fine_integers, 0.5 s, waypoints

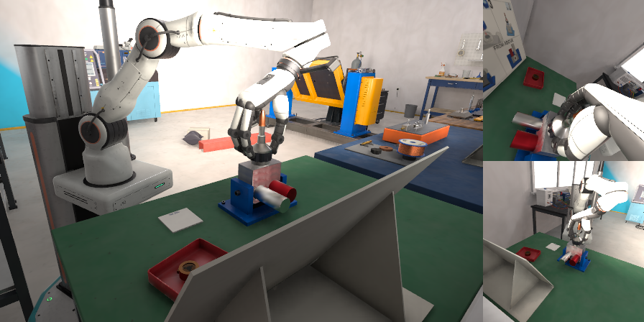R 621 44 162, 1 0 -100, -57 -82 0, 47, tips 21 31 176, 34 100 178, 9 100 178, -14 61 79, -31 59 72. Camera 927 -580 381, -47 81 -34, 86 51 3
62116,4411,16231,29957,-9389,122,4739,2062,3114,17642,3387,9961,17805,882,10006,17799,-1401,6082,7941,-3095,5934,7231

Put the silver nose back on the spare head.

62166,4359,16141,29945,-9389,125,6300,2117,2190,17659,3375,10898,17801,880,10962,17821,-1401,5831,8291,-3095,5834,7431
